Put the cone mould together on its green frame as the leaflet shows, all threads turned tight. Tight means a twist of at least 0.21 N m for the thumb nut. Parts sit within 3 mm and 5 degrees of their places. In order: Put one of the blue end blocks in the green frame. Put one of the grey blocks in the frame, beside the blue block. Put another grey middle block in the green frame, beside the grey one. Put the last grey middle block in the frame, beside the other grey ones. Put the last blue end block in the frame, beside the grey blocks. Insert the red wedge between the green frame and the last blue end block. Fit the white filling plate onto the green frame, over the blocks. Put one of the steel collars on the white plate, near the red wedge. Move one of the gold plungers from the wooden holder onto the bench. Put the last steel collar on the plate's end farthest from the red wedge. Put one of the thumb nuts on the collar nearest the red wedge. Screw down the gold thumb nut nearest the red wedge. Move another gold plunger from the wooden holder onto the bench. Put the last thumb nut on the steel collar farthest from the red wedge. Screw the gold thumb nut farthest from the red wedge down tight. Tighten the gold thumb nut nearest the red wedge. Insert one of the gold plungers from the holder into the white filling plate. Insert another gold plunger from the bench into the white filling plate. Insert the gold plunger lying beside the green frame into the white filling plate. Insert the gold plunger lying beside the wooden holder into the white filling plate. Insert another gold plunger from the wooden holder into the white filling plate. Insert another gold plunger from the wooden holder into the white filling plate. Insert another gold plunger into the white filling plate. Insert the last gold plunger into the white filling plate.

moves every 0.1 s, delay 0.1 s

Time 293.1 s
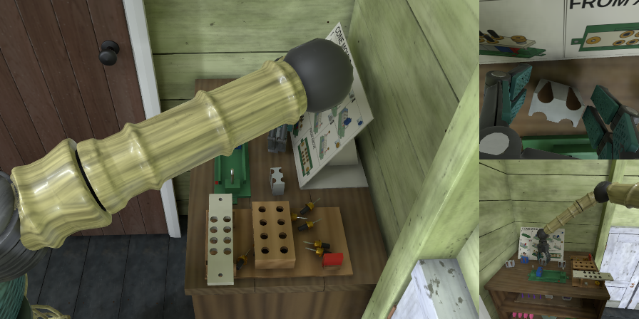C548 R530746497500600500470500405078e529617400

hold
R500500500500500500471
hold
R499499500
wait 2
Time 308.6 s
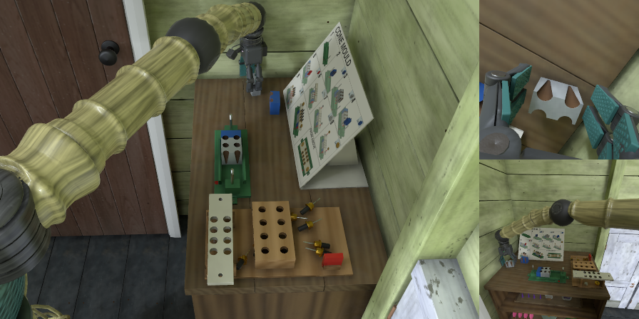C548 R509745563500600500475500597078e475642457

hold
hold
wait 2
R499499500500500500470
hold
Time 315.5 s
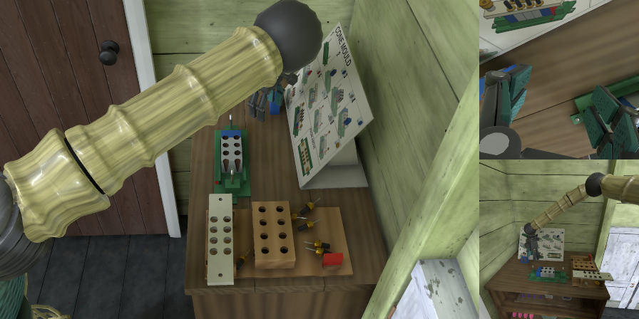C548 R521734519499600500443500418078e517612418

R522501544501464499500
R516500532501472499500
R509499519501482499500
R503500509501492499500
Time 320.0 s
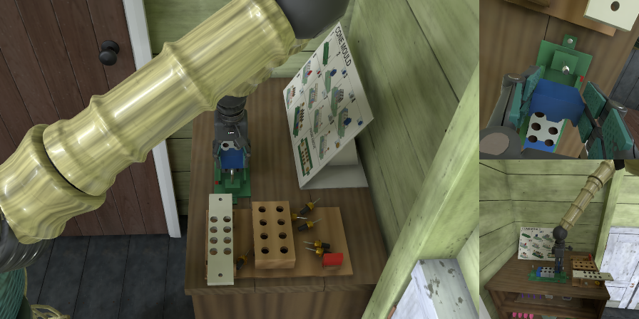C548 R495730461501600500400501498057e519577392

hold
R499507500
R499515500
R499522500e500514513
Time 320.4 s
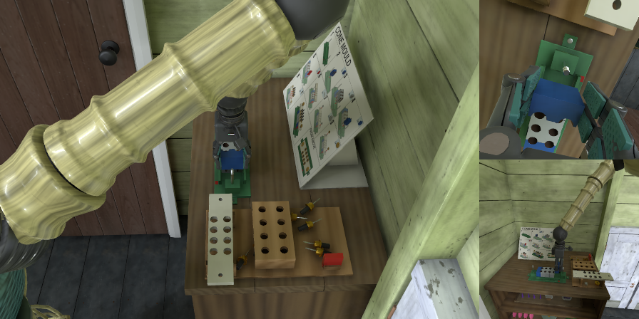C548 R495732461500600500400500498057e519578393

R499525500
R500522500
R500516501
R499510502
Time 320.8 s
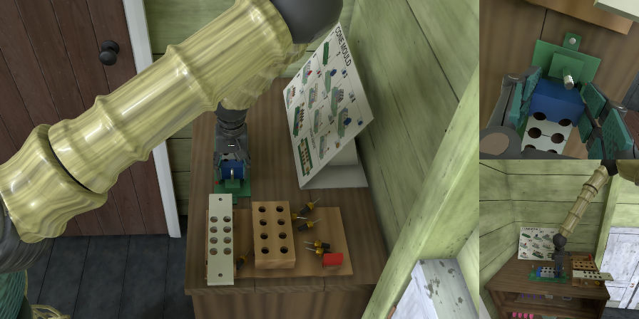C548 R495742461500600500400500498058e519584399

R499507503
hold
R500501501
hold
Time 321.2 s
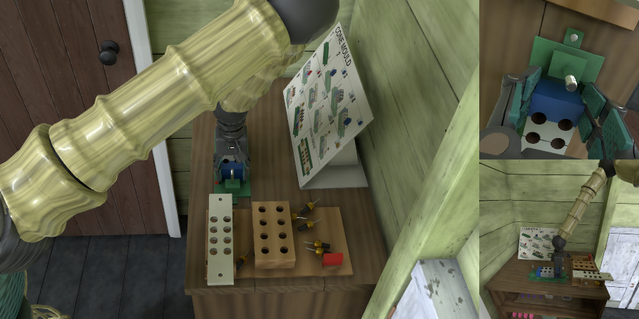C548 R495744462500600500400500498057e518586402

hold
R500499500500500500500
hold
hold
hold
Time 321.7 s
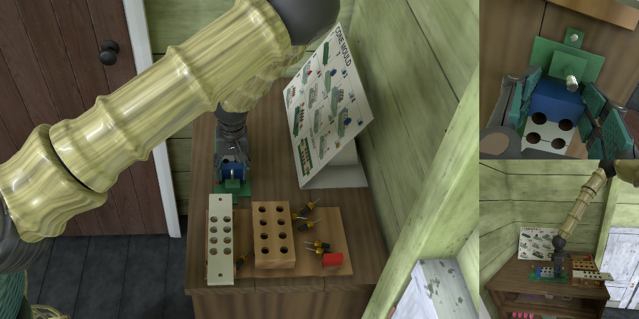C548 R495744462500600500400500498057e519586401

R499500500500500500512
hold
hold
hold
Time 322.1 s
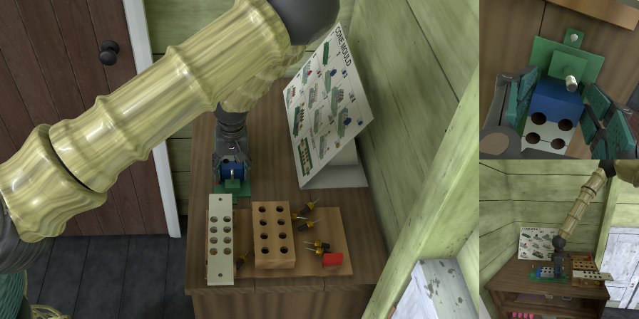C548 R495744462500600500400500498070e519586402

R499496500
R499489500
R500482500500503500500
R501479499500509500500
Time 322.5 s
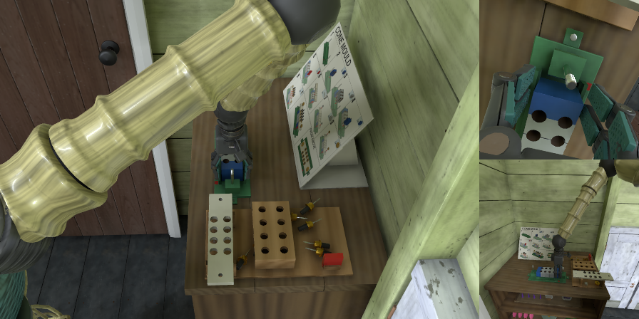C548 R495742462500600500400500498070e519585401

R503479498500519500500e498484489
R510480496500532500500e497482488
R518482492500543500500e496481487
R526485486500547500500e497481485
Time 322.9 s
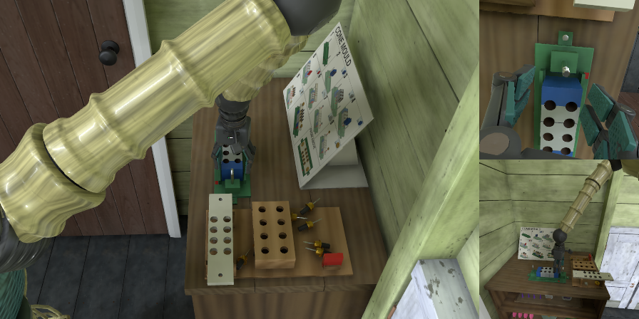C548 R497733461500600501404500526070e518577396

R531488479500549500500e498482483
R535491472499550500500e498482481
R536493466499550500500e496482482
R535494461500550500500e495481482
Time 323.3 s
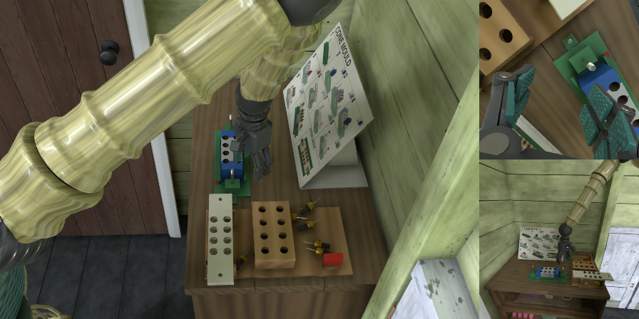C548 R509728452500600501445499584070e517569388

R533495457500549499500e495481483
R532497453499549499500
R532499452499549500500
R533501452499550500500e497490487
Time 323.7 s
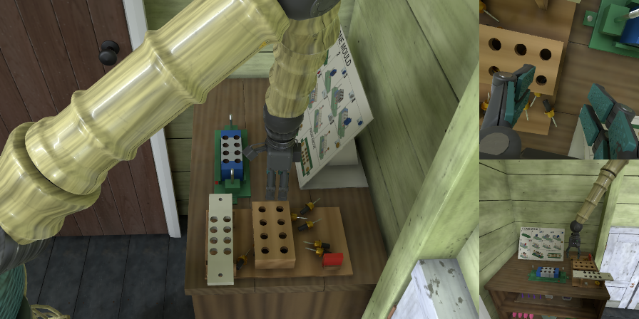C548 R524726434500600501516499599070e515562380

R534503453499550500500e500495487
R535506455499549500500e503500489
R537509460499548499500e506505492
R537512466499546499500
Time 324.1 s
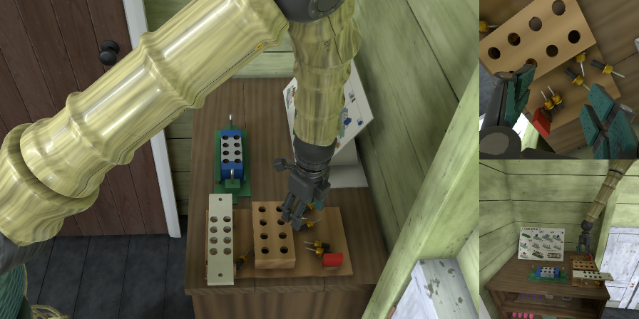C548 R539728414499600501579500561070e515560373

R533512473499540500500
R524510482499528500500
R515506490500517499500
R505501496
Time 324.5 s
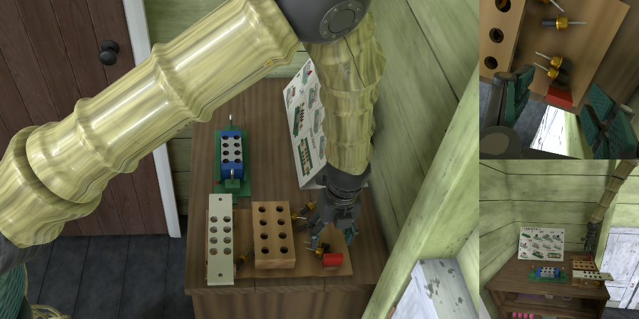C548 R553733401499600500600501507070e519564370

R500499499
hold
R499499501
hold
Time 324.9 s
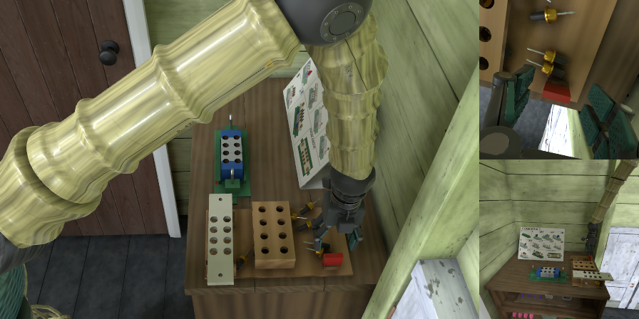C548 R554733400500600501600500501070e520565370

hold
hold
R499499501
hold
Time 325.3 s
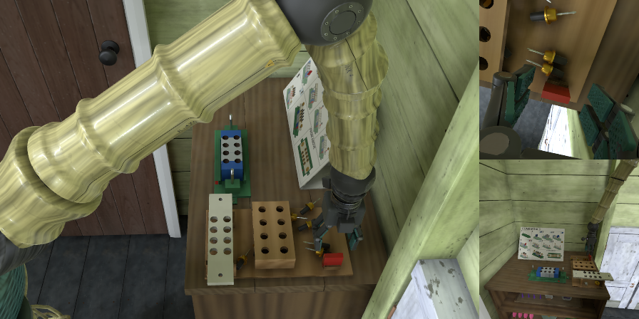C548 R554733400500600501600500501070e520565370

hold
hold
R500507500500500500493
R500514500
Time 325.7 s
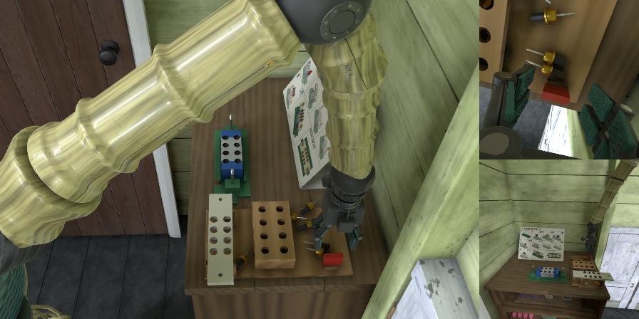C548 R554733401500600501600500501070e520565371

R500520500499499500500e509517506
R500521501e509518506
R500517500e507514505
R500510500e504509503
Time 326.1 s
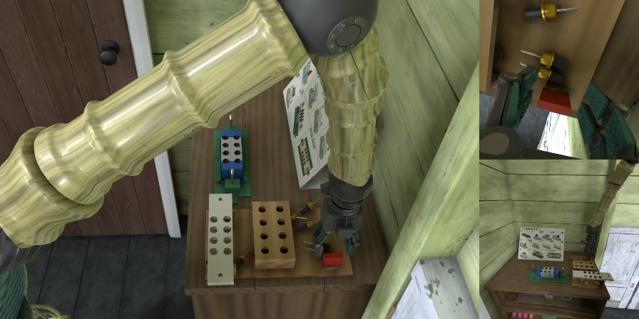C548 R555741401500600500600500502063e523571373

Re502504501
R498500500
hold
hold
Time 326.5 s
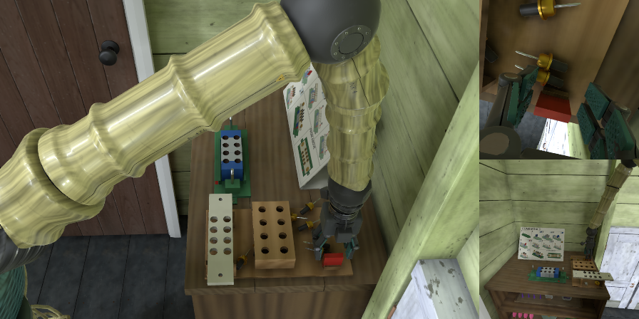C548 R555744401500600500600500502063e524573374

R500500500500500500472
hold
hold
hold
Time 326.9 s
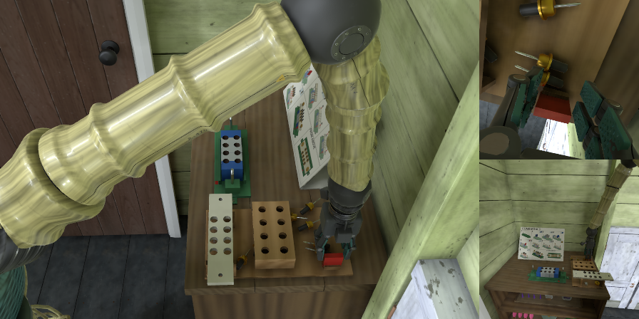C548 R555744401500600500600500502043e524574374

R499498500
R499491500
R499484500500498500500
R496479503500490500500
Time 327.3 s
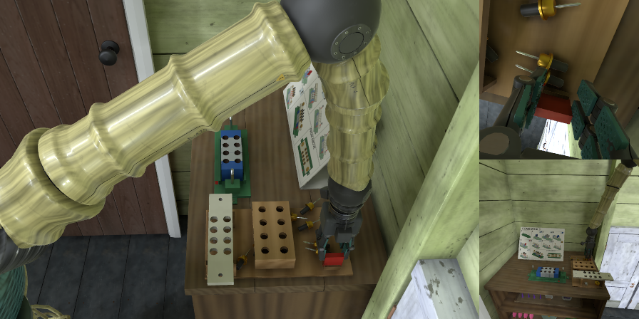C548 R555743401500600500600500502043e524572373

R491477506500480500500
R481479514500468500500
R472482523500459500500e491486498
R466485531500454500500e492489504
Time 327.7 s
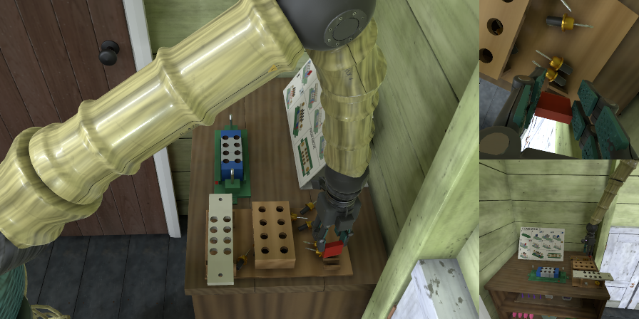C548 R551734404500600500595500531044e520565370

R464487536500453500500e493492506
R463489539500453501500e495496508
R464491541500453501500e498501506
R465491542500453500500e501504505
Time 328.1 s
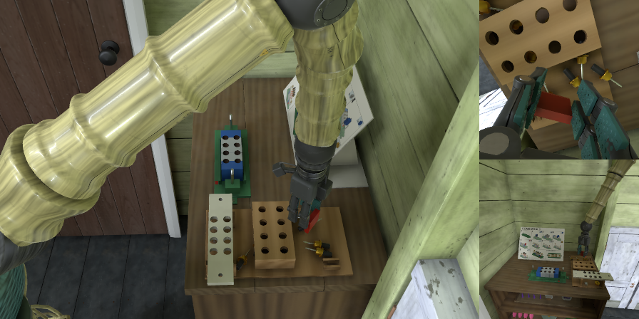C548 R536729419500600500553500585043e517561374

R467491541500453500500
R468491539500453501500
R468491537500453501500e507511502
R468491534501453501500e508512501
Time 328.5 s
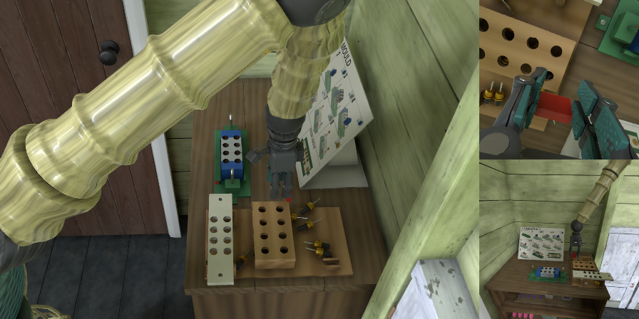C548 R522725436501600499485501599043e517563377

R468491530501453501500e507511501
R468492525500453500500e505510503
R467493520500452500500e504509504
R467496513500454501500e504509505
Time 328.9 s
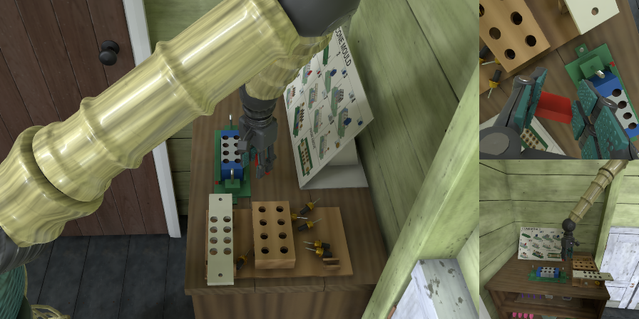C548 R508721450501600500424501565043e519568379

R469500508500457501500e503509506
R477509503501466501500e503511508
R486517500501477500500e503513511
R494520500500488500500
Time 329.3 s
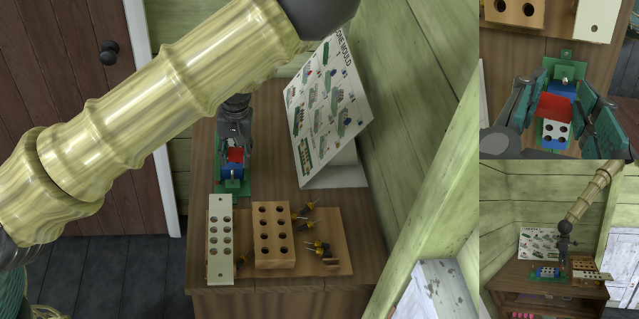C548 R496722454500600500400500509043e520571382

R498518500
R500510500
hold
R499499499
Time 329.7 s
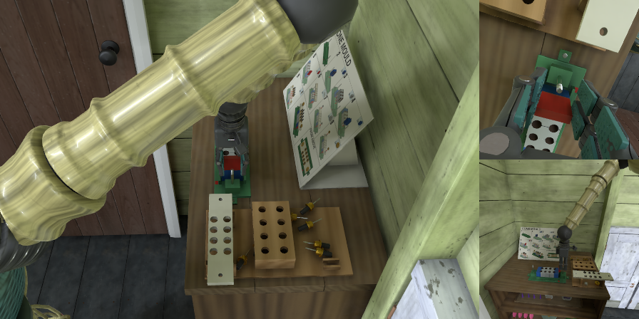C548 R495729454500600499400500498043e521575387

hold
hold
hold
R499507499
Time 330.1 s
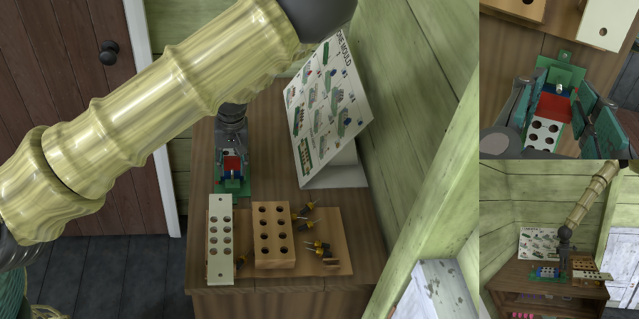C548 R495729454500600500400500498043e520575387

R499515499
R499522500e502513512
R500524501e502516513
R500522501e500514514
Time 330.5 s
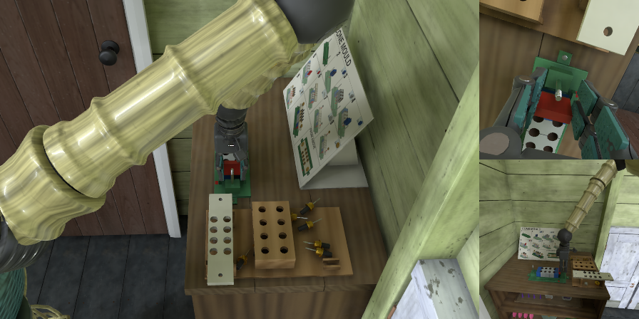C548 R494735454500600499400500498043e521579391

R500518500e499510512
R499513499
R499508499500500500500
R499503499
